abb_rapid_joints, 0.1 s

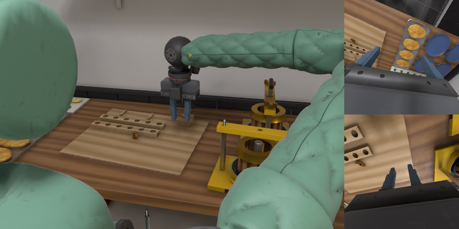R joints 113 38 -110 103 -74 81 75, 768 -127 125, 0 -1 -100, -24 -97 1, 33. L joints 117 61 -92 105 108 -107 47, 697 378 316, 0 0 -100, 0 100 0, 110. Torso joints 551. Camera -158 -247 582, 89 14 -43, 15 -99 -2
T_ROB_R: MoveAbsJ [113.1,37.6,-109.5,103.3,-73.7,81.4,74.9], vmax, fine, tool0;
T_ROB_R: g_MoveTo 33.0;
T_ROB_L: MoveAbsJ [116.8,60.8,-91.9,105.0,108.4,-106.9,46.7], vmax, fine, tool0;
T_ROB_L: g_MoveTo 110.0;
Set_torso [551.3];

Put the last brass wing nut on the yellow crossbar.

T_ROB_R: MoveAbsJ [110.3,32.0,-108.0,99.6,-74.8,80.5,68.8], vmax, fine, tool0;
T_ROB_L: MoveAbsJ [116.8,60.8,-91.9,105.1,108.4,-106.9,46.7], vmax, fine, tool0;
